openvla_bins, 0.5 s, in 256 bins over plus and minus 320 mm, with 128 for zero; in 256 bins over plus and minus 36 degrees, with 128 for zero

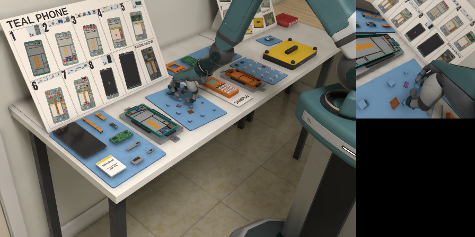R 14 -63 1272, -7 81 58, -82 -37 44, 12, tips 17 27 107, 18 65 108, 6 44 74. Base. Camera 1507, 7 -81 -58

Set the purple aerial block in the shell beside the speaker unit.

124 133 128 130 125 124 27 128 129 128 128 128 128 128 128 128 128 128 128
